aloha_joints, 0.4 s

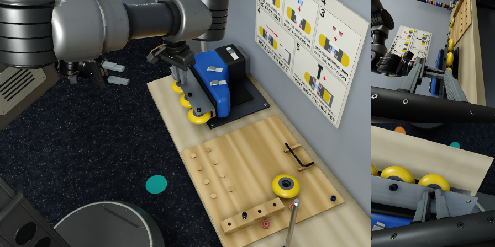R joints 66 23 -91 79 -75 -20 155, 519 -186 828, 0 0 -100, 20 98 0, 12. L joints 47 25 -118 83 34 24 -37, 409 -39 882, 13 -99 0, 0 0 -100, 46. Torso joints 840. Camera -185 -747 1605, 52 43 -74, 51 -85 -13
[0.818, 0.429, -2.052, 1.455, 0.602, 0.427, -0.652, 0.42, 1.151, 0.393, -1.595, 1.374, -1.302, -0.342, 2.712, 0.11, 0.840]

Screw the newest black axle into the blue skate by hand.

[0.817, 0.429, -2.052, 1.455, 0.602, 0.427, -0.651, 0.42, 1.150, 0.389, -1.593, 1.367, -1.306, -0.343, 2.729, 0.04, 0.840]
